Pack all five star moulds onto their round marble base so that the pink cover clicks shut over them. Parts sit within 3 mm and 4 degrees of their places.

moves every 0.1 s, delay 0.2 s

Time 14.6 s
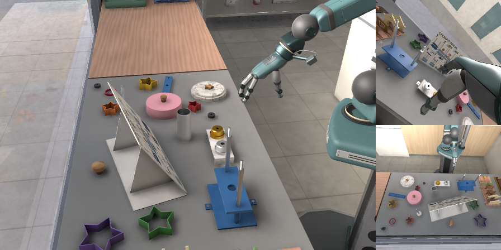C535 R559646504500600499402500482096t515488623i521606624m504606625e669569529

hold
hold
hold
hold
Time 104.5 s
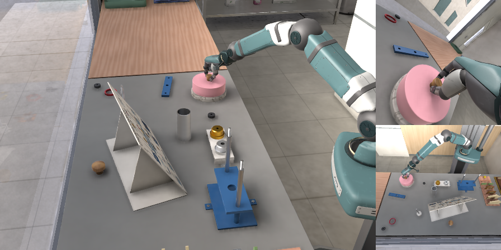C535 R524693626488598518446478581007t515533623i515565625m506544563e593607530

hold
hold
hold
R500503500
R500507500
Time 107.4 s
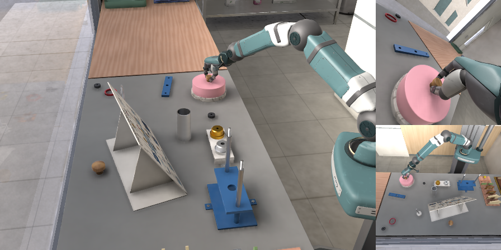C535 R524695626488598518446479581008t515532623i516566626m506544563e593608530

Rt500490500i500509500m500499503
Rt500489500m500500506
Ri500504500m500499507
R500501499t500496501m500500506
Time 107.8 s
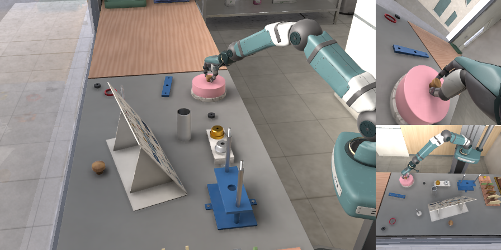C535 R524694626488598518446478581018t516525624i515573626m506544565e593608530

Rm500500505
Ri500499500
Rt500497501m500500502
hold
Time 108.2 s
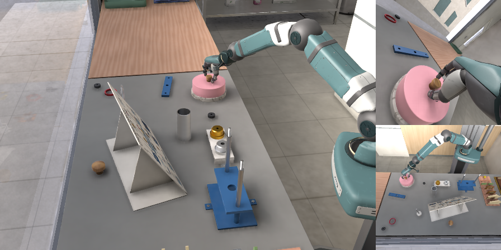C535 R524694626488598518446478581023t515521624i515574626m506544573e593608530

R500498500m500500501
R500492500t500496500
R500482499t500498500
R501473498t500501500
R504468495
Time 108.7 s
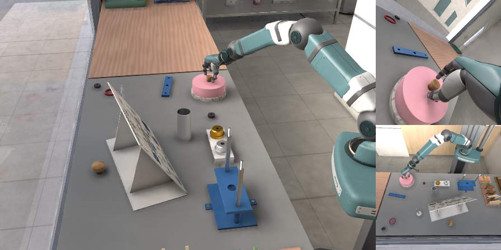C535 R524692626488598518446478581026t515518625i515574626m506544574e593607530

R508466491
R509469488
R508476488
R505484492
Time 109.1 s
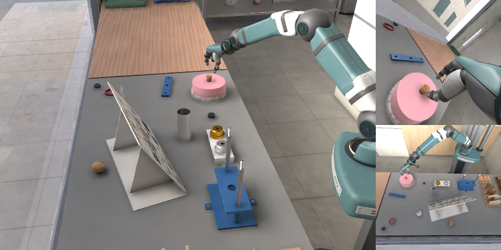C535 R526678623488597519446478581025t515519625i515574626m506544574e596599526

R503491495
R502496498
R501499499
hold
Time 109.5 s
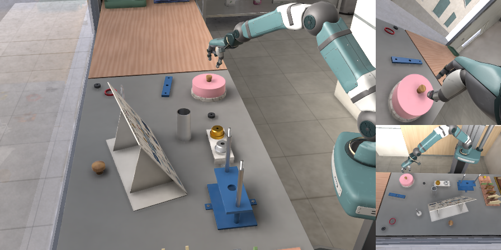C535 R529672620488597519446478581024t515519625i515574626m506544574e599592522

hold
hold
hold
hold
